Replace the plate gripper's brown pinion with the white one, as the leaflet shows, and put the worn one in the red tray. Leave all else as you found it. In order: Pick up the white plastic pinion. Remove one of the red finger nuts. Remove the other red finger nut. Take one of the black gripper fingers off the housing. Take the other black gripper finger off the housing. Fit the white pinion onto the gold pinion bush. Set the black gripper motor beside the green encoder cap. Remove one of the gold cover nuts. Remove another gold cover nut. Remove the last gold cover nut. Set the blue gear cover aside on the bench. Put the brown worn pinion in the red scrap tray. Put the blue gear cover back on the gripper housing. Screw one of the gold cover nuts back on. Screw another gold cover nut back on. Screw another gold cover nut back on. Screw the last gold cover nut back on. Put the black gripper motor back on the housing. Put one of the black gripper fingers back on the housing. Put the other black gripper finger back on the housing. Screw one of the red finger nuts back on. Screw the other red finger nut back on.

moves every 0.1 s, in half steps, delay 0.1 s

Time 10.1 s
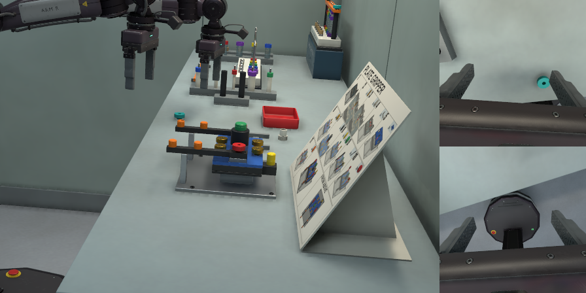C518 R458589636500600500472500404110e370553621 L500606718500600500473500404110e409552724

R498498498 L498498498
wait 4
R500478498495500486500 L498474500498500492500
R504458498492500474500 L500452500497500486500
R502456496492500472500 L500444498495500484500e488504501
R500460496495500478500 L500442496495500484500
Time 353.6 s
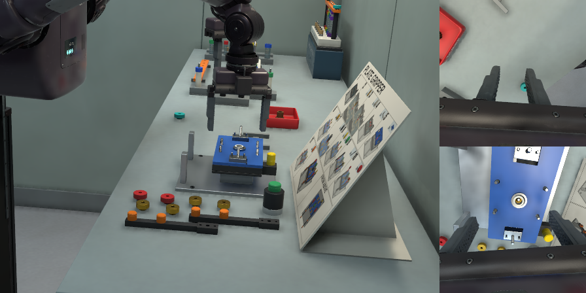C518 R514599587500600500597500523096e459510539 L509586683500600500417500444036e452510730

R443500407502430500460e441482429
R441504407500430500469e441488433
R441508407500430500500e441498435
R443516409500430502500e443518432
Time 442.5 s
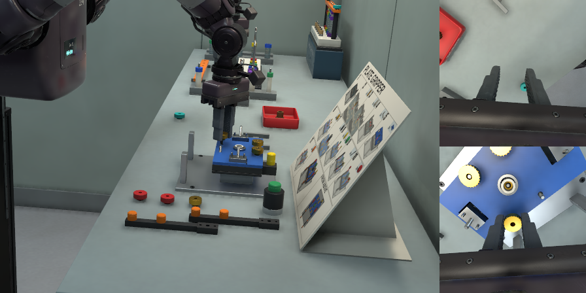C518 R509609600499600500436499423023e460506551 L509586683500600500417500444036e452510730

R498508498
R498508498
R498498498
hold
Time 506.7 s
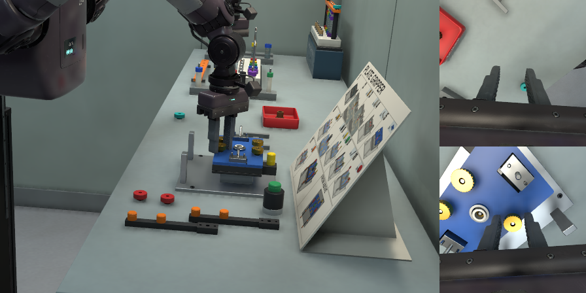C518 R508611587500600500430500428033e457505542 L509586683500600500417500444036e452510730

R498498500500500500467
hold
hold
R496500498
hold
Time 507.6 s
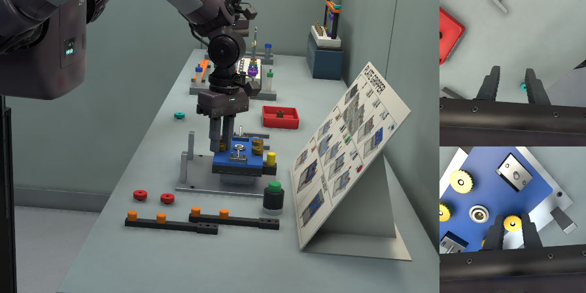C518 R508611587500600500425500434024e457505542 L509586683500600500417500444036e452510730

R498498500500608500500
R498498500500610500500
R498498498500608500500
R498498498500608498500
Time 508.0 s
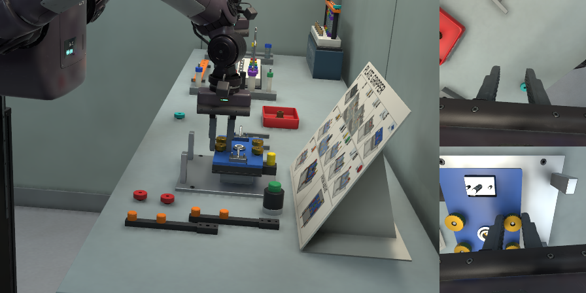C518 R508611587500600500400500507024e459511537 L509586682500600500417500444036e452510730

R498498498500610498500e507524490
R498498500500610498500
R498498500500608500500
R498498500500608500500e506514496
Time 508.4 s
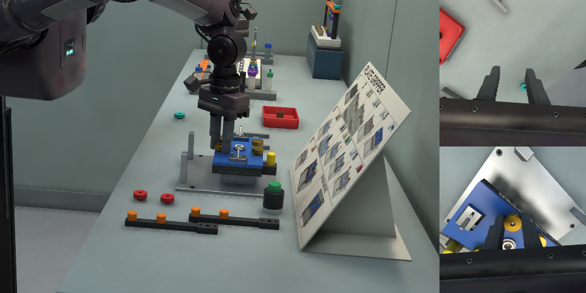C518 R508611587500600500439500579024e460517534 L509586683500600500417500444036e452510730

R498498500500608498500e502502502
R498500500500608500500
R498500500500610500500e502502502
R498500500500610500500e502498504
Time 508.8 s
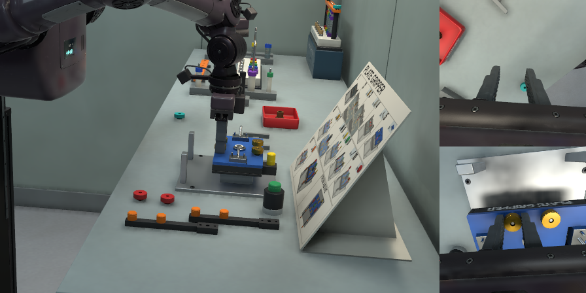C518 R508611587500600500517500599024e461520533 L509586683500600500417500444036e452510730

R498500500500608500500e502498504
R498500500500608500500e502502502
R498500500500610500500e502498504
R498500500500610500500
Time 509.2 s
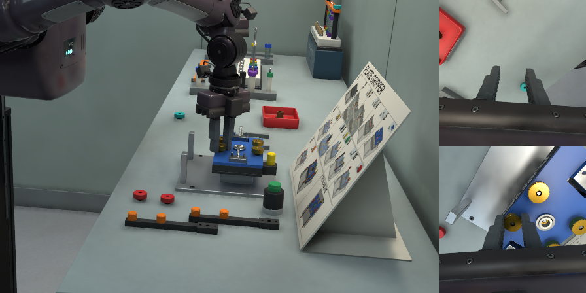C518 R508611587500600500584500554024e461519533 L509586682500600500417500444036e452510730

R498500500500608500500e502502502
R498500500500608500500e502500504
R498500500500610500500e502498504
R498500500500610500500e502504500
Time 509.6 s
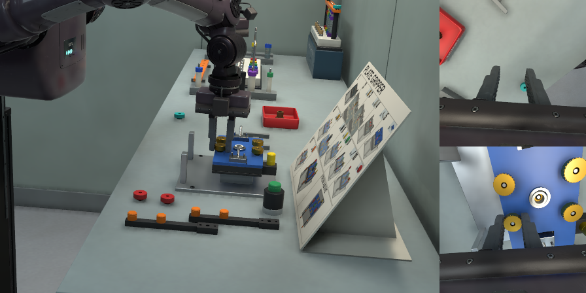C518 R508611587500600500596500474024e461519533 L509586682500600500417500444036e452510730

R498500500500608500500e502500504
R498500500500608500500e502502502
R498500500500608500500
R498500500500584500500
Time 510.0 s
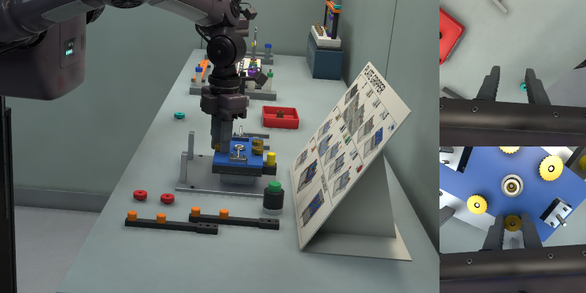C518 R508611587500600500545500411024e461519533 L509586682500600500417500444036e452510730

R498500500500540500500
hold
hold
R498500500500500500514
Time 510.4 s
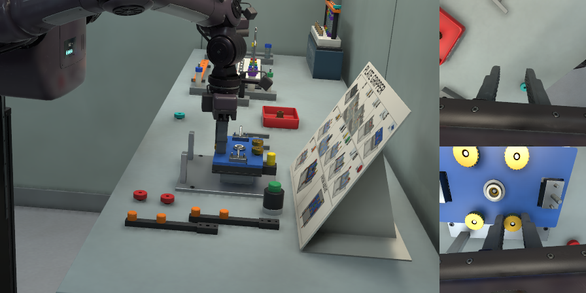C518 R508611587500600500508500400024e461522532 L509586682500600500417500444036e452510730

R498500500500500500509
hold
hold
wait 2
R496498498500492500500
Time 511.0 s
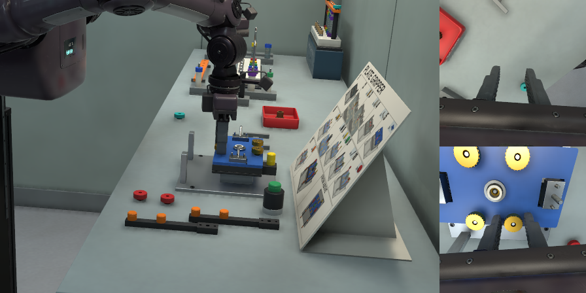C518 R508612587500600500508500400033e462522533 L509586683500600500417500444036e452510730

R496498498500452500500e497484508
R498498498500412500500
R498498498500394500500
R498498498500392500500e495478512
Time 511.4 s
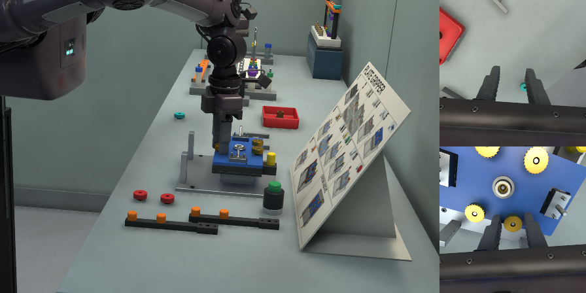C518 R508612587500600500542500409033e461519534 L509586683500600500417500444036e452510730

R496498498500392500500
R496498498500392500500e495474516
R498500498502392500500
R498498498500390500500
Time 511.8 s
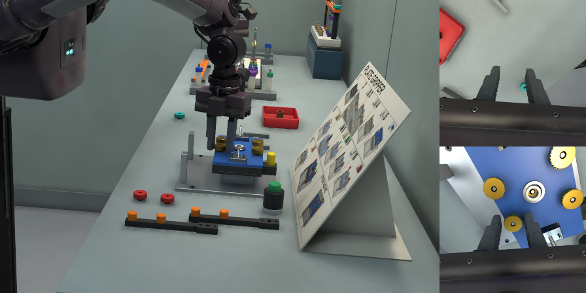C518 R507612587500600500595500470033e460513536 L509586683500600500417500444036e452510730

R496498500500390498500e494474522
R498498500500392498500e497482516
R498498498500392500500
R498500498500392500500e502504502
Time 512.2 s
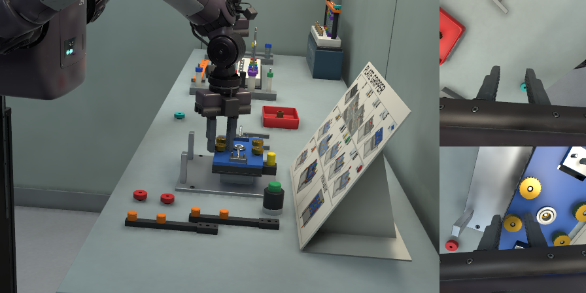C518 R508611587500600500586500551033e458508539 L509586683500600500417500444036e452510730

R498500498500392500500
R498500498500392500500e502504500
R498498498500390500500e504508496
R496498498500390500500
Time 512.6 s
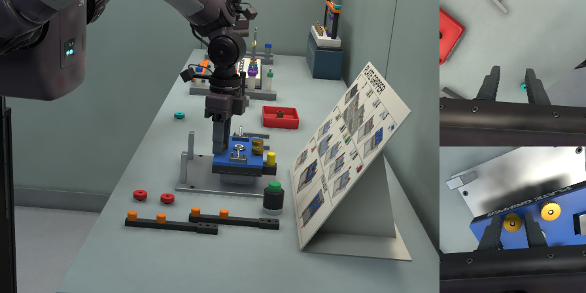C518 R508612587500600500521500598033e458508540 L509586683500600500417500444036e452510730

R498498498500392500500e502498504
R498498500502392500500
R498500500502392500500e502504500
R496498498500390500500e504506500
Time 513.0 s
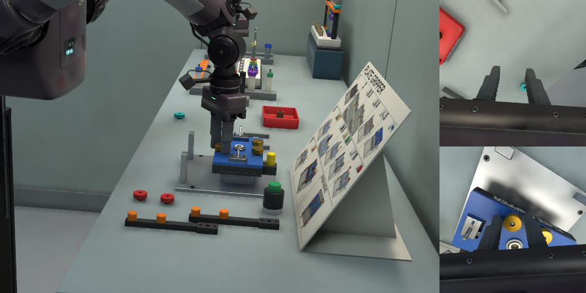C518 R508612587500600500441500581033e458507540 L509586683500600500417500444036e452510730

R496500498500390500500e504504500
R498498498500392500500e504504502
R498500498500392500500
R498498500500400500500e502504500
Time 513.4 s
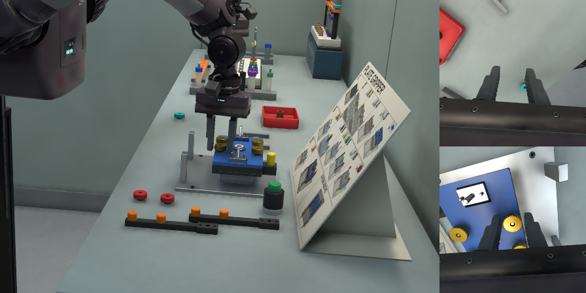C518 R508612587500600500401500511033e458508540 L509586683500600500417500444036e452510730

R496498500500438500500
R498500498500478500500
hold
hold
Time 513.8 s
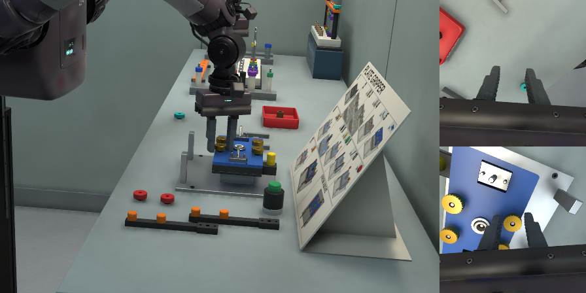C518 R508612587500600500407500463033e458508540 L509586683500600500417500444036e452510730

R496498498502502500467
hold
R496498498500500500500
hold
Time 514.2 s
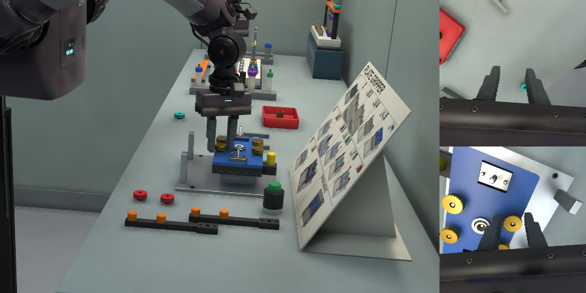C518 R508611587500600500407500463033e458508539 L509586683500600500417500444036e452510730

hold
hold
R498500500500508500500
R498498500500546500500
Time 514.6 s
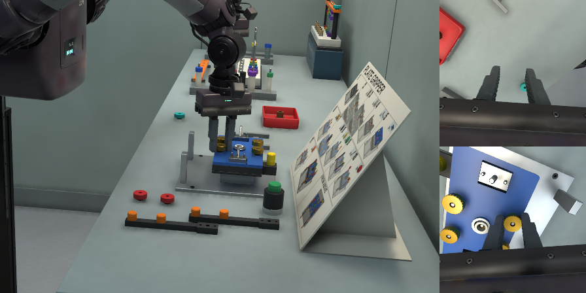C518 R508611587500600500407500463024e458508540 L509586683500600500417500444036e452510730

R498498500500586500500
R498498500500606500500
R498498500500610500500
R498498500500610500500
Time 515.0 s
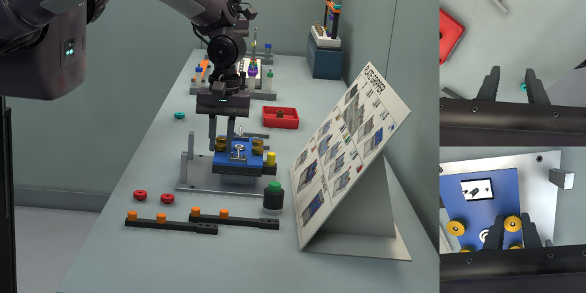C518 R508611587500600500401500517024e459512537 L509586682500600500417500444036e452510730

R498498500500608500500
R498498500500608500500
R498498500500610500500e507522492
R498498500500610500500e502504500
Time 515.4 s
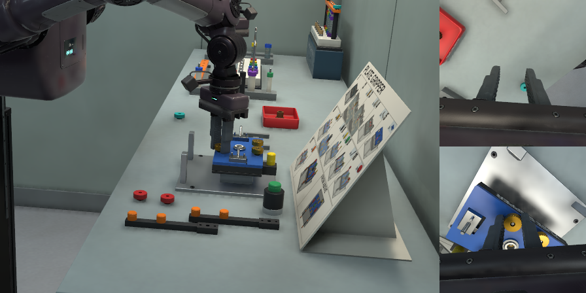C518 R508612587500600500447500585024e461518534 L509586682500600500417500444036e452510730

R498498500500608500500e502502502
R498498500500608500500e502498504
R498498500500610500500
R498498500500610500500e502502502
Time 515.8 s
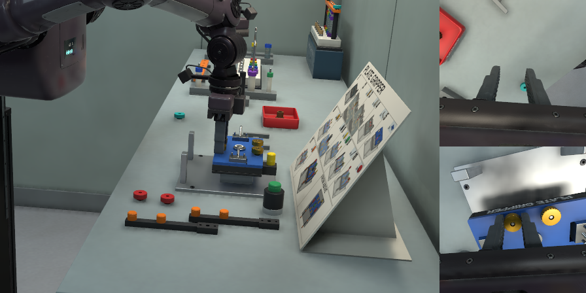C518 R508612587500600500527500596024e461519533 L509586682500600500417500444036e452510730

R498498500500610500500e502500504
R498498500500608500500e502498504
R498498498500606500500e502500504
R498498498500594500500
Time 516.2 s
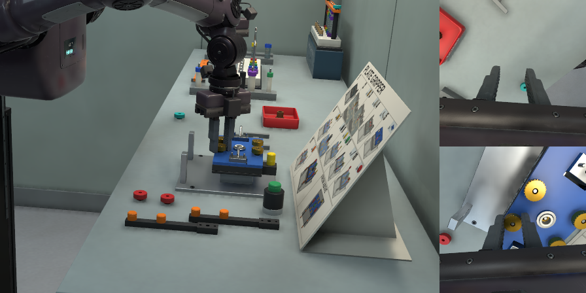C518 R508612587500600500590500544024e461519533 L509586682500600500417500444036e452510730

R498498498500580500500e502498504
R498498498500574500500
R498498500500574500500e504506502
R498498500500574500500e502500504
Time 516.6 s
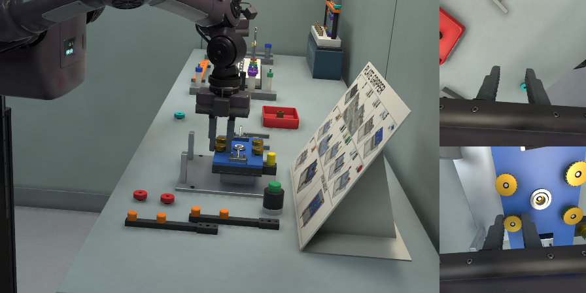C518 R508612587500600500598500481024e461519533 L509586683500600500417500444036e452510730

R498498498500572500500e502496506
R496498498500574500500
R498498500500492500500
hold
